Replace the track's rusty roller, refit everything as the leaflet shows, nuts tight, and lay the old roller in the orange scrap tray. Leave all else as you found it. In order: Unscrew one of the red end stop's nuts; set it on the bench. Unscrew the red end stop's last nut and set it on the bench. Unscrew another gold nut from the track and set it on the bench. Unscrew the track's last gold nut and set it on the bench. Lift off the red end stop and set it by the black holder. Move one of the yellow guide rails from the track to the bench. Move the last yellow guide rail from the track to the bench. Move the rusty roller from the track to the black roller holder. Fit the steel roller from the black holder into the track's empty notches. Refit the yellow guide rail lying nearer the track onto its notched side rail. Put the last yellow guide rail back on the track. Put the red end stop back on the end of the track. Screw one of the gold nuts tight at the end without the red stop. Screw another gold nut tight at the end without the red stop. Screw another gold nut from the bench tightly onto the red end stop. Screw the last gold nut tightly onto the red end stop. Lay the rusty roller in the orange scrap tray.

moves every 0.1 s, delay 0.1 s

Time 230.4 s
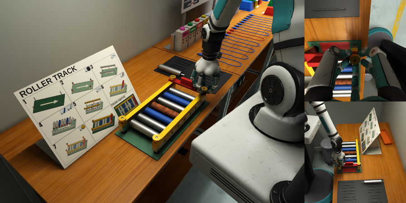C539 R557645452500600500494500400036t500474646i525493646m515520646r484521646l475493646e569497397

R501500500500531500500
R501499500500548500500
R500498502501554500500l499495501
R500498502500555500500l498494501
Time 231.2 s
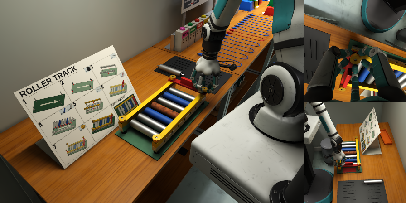C539 R557644452500600500401500489036t500474647i525492647m515521646r487521646l475491647e569497396

R500499500500554500500l500501500
R500500500500554500500
R501500500500554500500
R501500500500554500500
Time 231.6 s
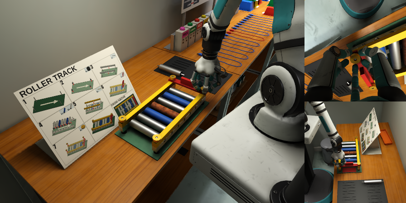C539 R557644452500600500423500564036t500474647i525492647m515521646r485521646l475492647e569497396

R501499499500554500500
R501499499500554500500
R501499500500554501500
R501500500500555501500m500504502
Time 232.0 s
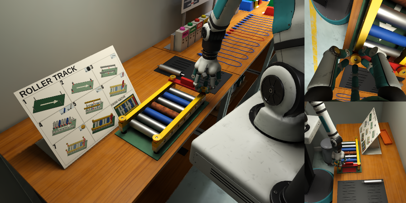C539 R557644452500600500502500600036t500474647i525492647m515520646r485521646l475492647e569497396

R500500500500555500500
R500499499500554500500m500501501
R501499499500554500500
R501499499500554500500
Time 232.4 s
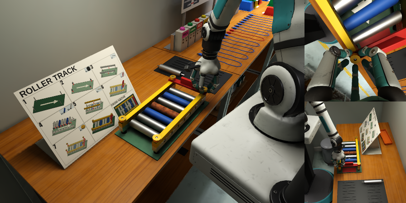C539 R557644452500600500573500568037t500474647i523491646m515522647r485521646l475492647e569497396

R501499499500554500500
R500499500500554500500
R501500500500554500500
R501500500500554500500
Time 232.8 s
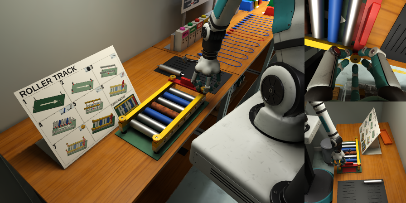C539 R557644452500600500600500505037t500474647i525492647m515521647r485521646l475492647e569497396

R501500499500554500500
R501501499500554500500t500502500i498500500m499497500r501499501l502501500
R501502499500554500500t500505500i495501500m497495500r503497501l505502500
R500501499500552500500t500505500r503496500l505502500
